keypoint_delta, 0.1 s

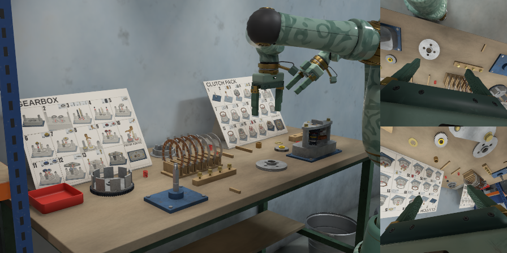R 408 217 1662, -71 70 -3, 6 1 -100, 110. L 251 248 1361, -1 100 0, -74 0 -67, 110. Base. Camera 466, 0 22 98, 100 0 0

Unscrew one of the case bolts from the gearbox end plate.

R512509491573553501509513508 L500500500 B500500500
